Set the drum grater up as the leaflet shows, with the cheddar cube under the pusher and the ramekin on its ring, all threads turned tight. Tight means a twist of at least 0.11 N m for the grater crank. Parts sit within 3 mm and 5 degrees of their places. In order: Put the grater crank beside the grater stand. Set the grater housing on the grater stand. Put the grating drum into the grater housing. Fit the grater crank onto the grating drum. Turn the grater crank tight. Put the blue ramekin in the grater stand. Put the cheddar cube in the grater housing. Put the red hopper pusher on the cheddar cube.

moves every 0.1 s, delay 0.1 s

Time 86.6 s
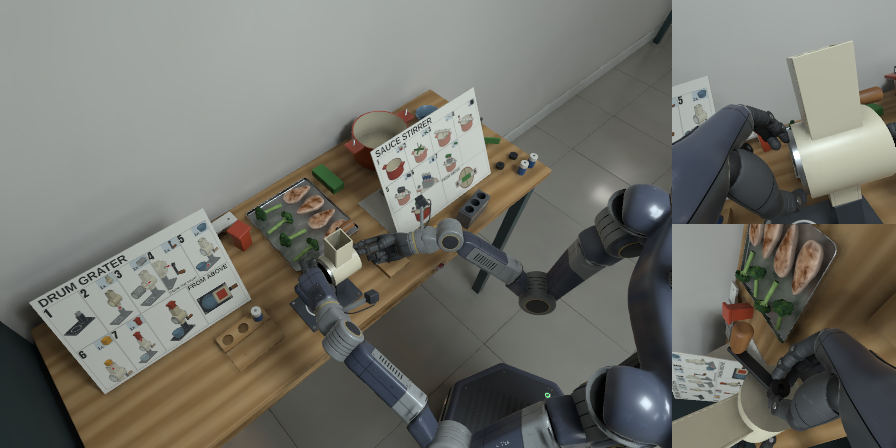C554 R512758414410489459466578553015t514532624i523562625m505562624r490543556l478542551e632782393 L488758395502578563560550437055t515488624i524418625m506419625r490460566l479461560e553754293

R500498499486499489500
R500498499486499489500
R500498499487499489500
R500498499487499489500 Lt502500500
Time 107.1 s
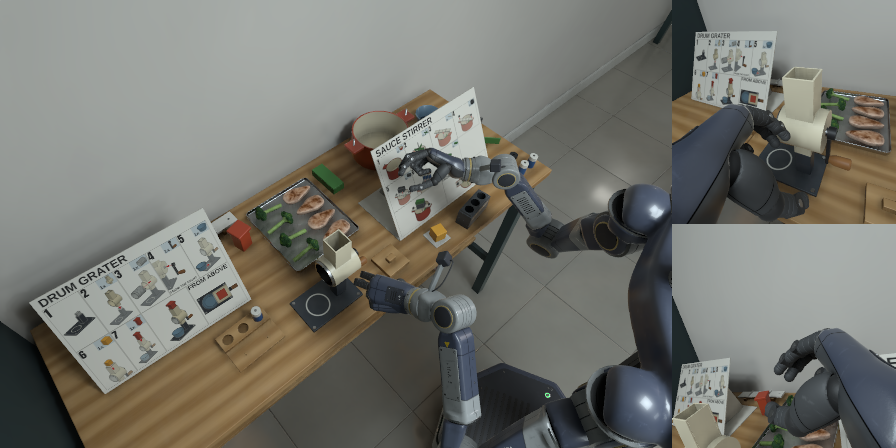C554 R545716441416535459447453570032t515523624i523570626m506570625r490540566l478539559e648775433 L525746385491581557598519489062t515492624i524415625m506415625r490460566l478461559e556757287

R532461517502503500500 L534533520501487494500e509514527
R530465518502504499500 L530531518501489494500e511514525
R519478511 L519519511501494496500e507508515
R507492503 L507507503
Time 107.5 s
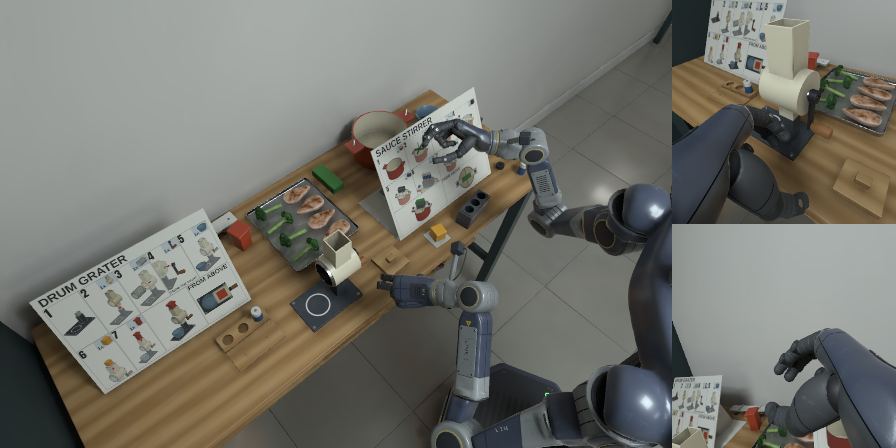C554 R558700448414536465450450571032t515523624i523570626m506570625r490540566l478539559e649767445 L539760393488582557599510506062t515492624i524415625m506415625r490460566l478461559e560763299

hold
hold
hold
hold
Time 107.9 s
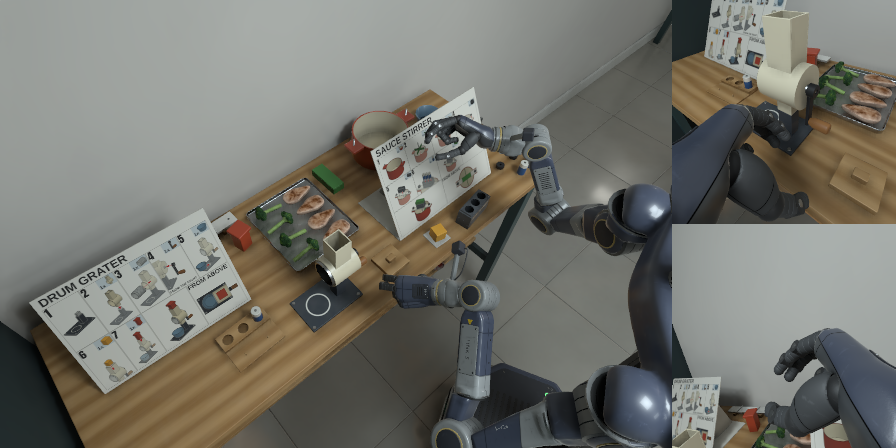C554 R558700449414537464450451571032t515523624i523570626m506570625r490540566l478539559e650765446 L539761393488581557599510507062t515492624i524415625m506415625r490460566l478461559e561764300

hold
R501500498
L500499498
R500499498
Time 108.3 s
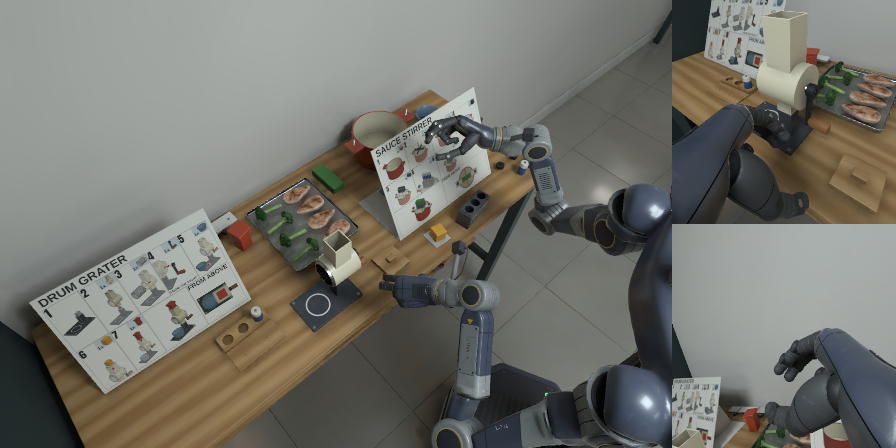C554 R558700449414536464450451571032t515523624i523570626m506570625r490540566l478539559e650766446 L539761393488582557599510506062t515492624i524415625m506415625r490460566l478461559e561763300

hold
hold
R516488511500503499500 L513515508500495498500
R532478523499507497500e513480520 L525530516501491495500
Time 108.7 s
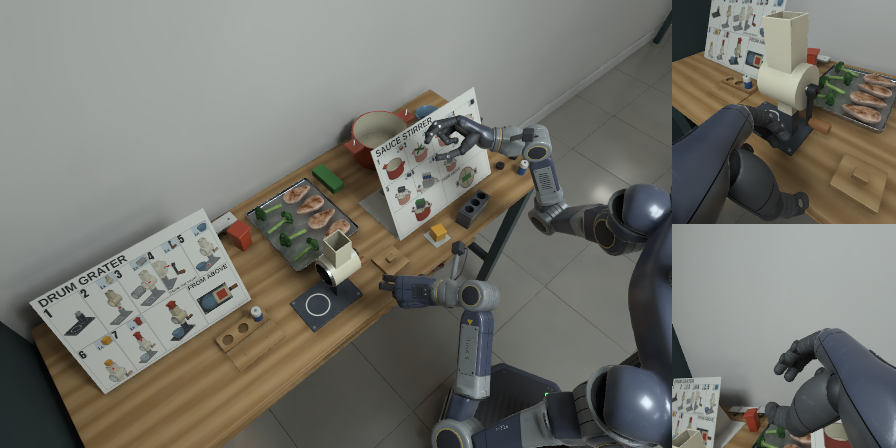C554 R558699449414537464450451571032t515523624i523570626m506570625r490540566l478539559e650766446 L539761393488581557599509508062t515492624i524415625m506415625r490460566l478461559e561763300

R539478530498509495500e518477523 L529534520502492495500
R539484532498510494500e519478519 L525531518502493496500
R538491533497512494500e520483513 L519526513501494496500
R537498533495513493500e521487509 L513518508501496497500
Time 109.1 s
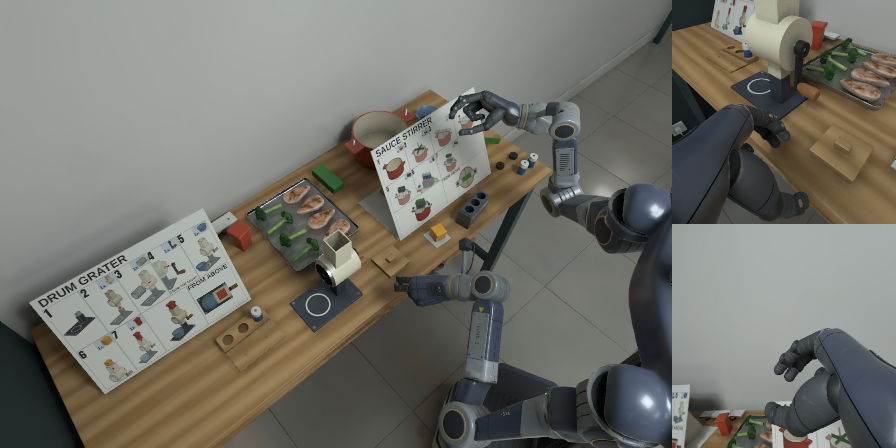C554 R575692463412542476457456579032t515523624i523570626m506570625r490540566l478539559e657757455 L550775402487581557598502519062t515492624i524415625m506415625r490460566l478461559e567768308

R535505534494514492500e520491505 L506509504
R533510534493515493500e519494502
R531516533492515493500 L501500499
R529520532491515493500 L501499498
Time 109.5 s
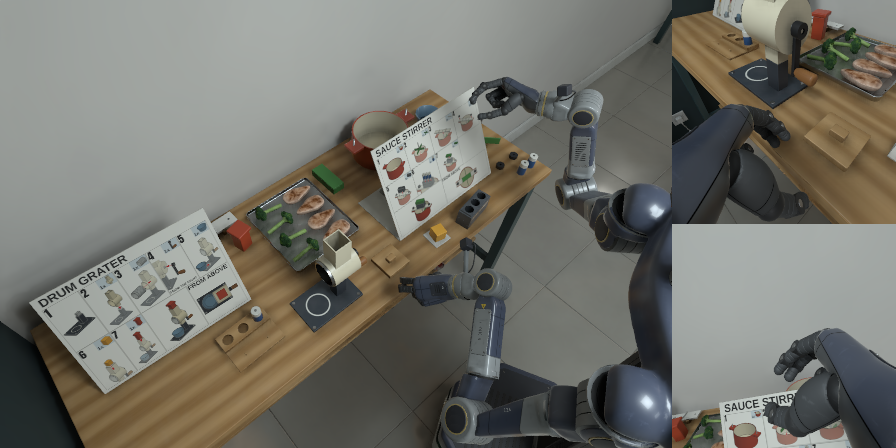C554 R590695479414550490472469591032t515523624i523570626m506570625r490540566l478539559e666753457 L553779403487581557598500522062t515492624i524415625m506415625r490460566l478461559e569770310

R527523532491515493500
R525526530491514493500
R524529529491514493500e511506493
R523531529490514494500e511506492
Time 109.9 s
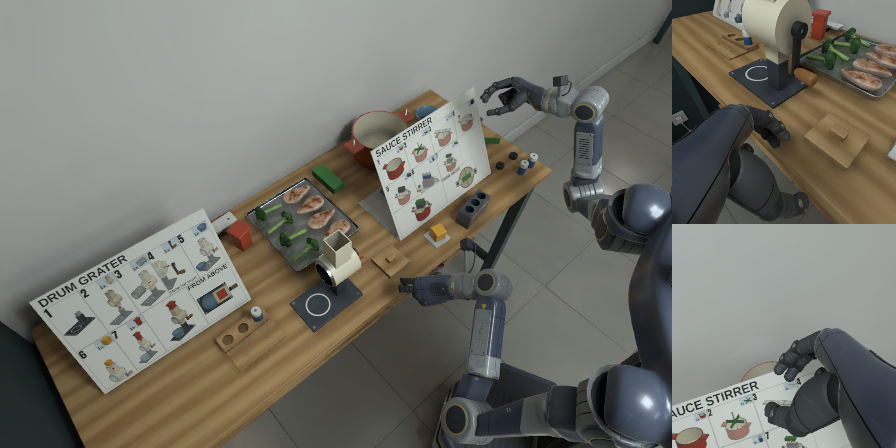C554 R601706494418558501490484598032t515523624i523570626m506570625r490540566l478539559e671754455 L553779403487581557598500522062t515492624i524415625m506415625r490460566l478461559e569770310

R522533530490514495500
R522534529490515495500
R522535528490515495500
R521536528489514495500
